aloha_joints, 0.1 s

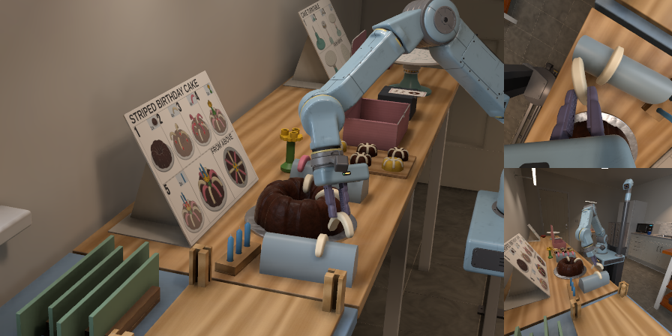R joints -27 43 24 87 -3 60 69, 429 450 114, -29 34 -89, 75 66 1, 17. Torso joints 519. Base. Camera 124 1935 753, 29 -89 -35, -95 -32 4
[-0.480, 0.745, 0.415, 1.521, -0.045, 1.049, 1.202, 0.23, 0.519, 0.000, 0.000, 0.000]

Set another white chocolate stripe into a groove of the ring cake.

[-0.526, 0.762, 0.387, 1.440, -0.230, 1.198, 1.068, 0.19, 0.519, 0.000, 0.000, 0.000]
